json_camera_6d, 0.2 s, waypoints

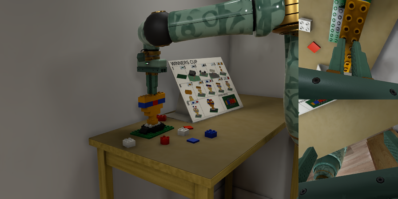R 536 -331 1341, 2 98 19, 81 -13 57, 110. L 11 -33 1048, 2 98 19, -77 -11 63, 12. Base. Camera 1134, -2 -98 -19
{"right": {"position": [0.536, -0.331, 1.341], "rotation": [-0.581, -0.146, 0.801, 0.814, -0.128, 0.567], "gripper": 0.110}, "left": {"position": [0.011, -0.033, 1.048], "rotation": [-0.640, 0.160, -0.752, -0.768, -0.111, 0.630], "gripper": 0.012}, "base": [0.000, 0.000, 0.000]}

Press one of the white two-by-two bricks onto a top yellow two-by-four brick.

{"right": {"position": [0.534, -0.332, 1.341], "rotation": [-0.580, -0.145, 0.801, 0.814, -0.129, 0.566], "gripper": 0.110}, "left": {"position": [0.011, -0.029, 1.047], "rotation": [-0.640, 0.145, -0.755, -0.768, -0.104, 0.632], "gripper": 0.012}, "base": [0.000, 0.000, 0.000]}
